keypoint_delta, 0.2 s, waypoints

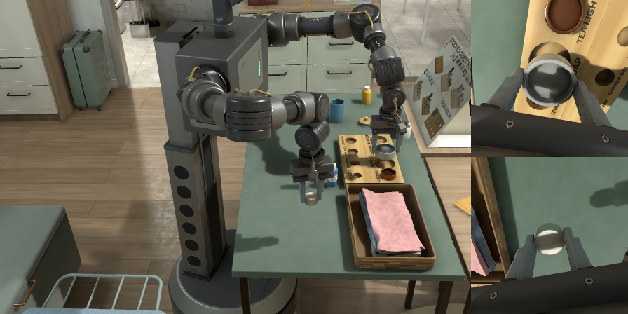R 156 929 1153, 0 100 0, -99 0 -13, 37. L 449 998 1477, 0 100 0, -100 0 6, 67. Base. Camera 1081, -3 56 83, 100 6 0

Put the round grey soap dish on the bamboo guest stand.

R500500500495500500504500501 L500505493506501498496500499 B500500500
